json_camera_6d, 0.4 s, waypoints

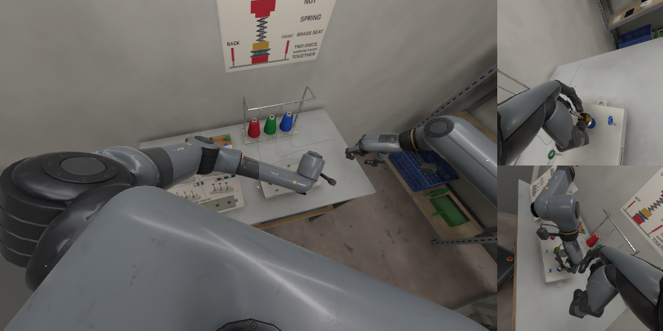R 391 -19 598, 0 48 88, -86 -45 24, 19, tips 17 22 107, 26 71 109, 6 44 75, -13 40 66. L 274 18 756, 1 47 88, -51 76 -40, 8, tips 17 -28 108, 25 -59 109, 6 -45 63, -13 -42 57. Base. Head 22 62. Camera 741, 0 -47 -88
{"right": {"position": [0.391, -0.019, 0.598], "rotation": [-0.508, 0.758, -0.408, -0.861, -0.446, 0.243], "gripper": 0.019, "thumb": [0.017, 0.022, 0.107], "index": [0.026, 0.071, 0.109], "middle": [0.006, 0.044, 0.075], "ring": [-0.013, 0.040, 0.066]}, "left": {"position": [0.274, 0.018, 0.756], "rotation": [0.857, 0.451, -0.247, -0.514, 0.761, -0.395], "gripper": 0.008, "thumb": [0.017, -0.028, 0.108], "index": [0.025, -0.059, 0.109], "middle": [0.006, -0.045, 0.063], "ring": [-0.013, -0.042, 0.057]}, "base": [0.000, 0.000, 0.000], "head": [0.380, 1.083]}

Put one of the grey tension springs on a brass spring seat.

{"right": {"position": [0.390, -0.019, 0.598], "rotation": [-0.508, 0.758, -0.408, -0.861, -0.446, 0.243], "gripper": 0.019, "thumb": [0.017, 0.021, 0.107], "index": [0.026, 0.071, 0.109], "middle": [0.006, 0.044, 0.074], "ring": [-0.013, 0.040, 0.066]}, "left": {"position": [0.274, 0.017, 0.755], "rotation": [0.858, 0.451, -0.247, -0.514, 0.761, -0.396], "gripper": 0.014, "thumb": [0.017, -0.024, 0.108], "index": [0.025, -0.066, 0.109], "middle": [0.006, -0.044, 0.072], "ring": [-0.013, -0.040, 0.065]}, "base": [0.000, 0.000, 0.000], "head": [0.379, 1.082]}
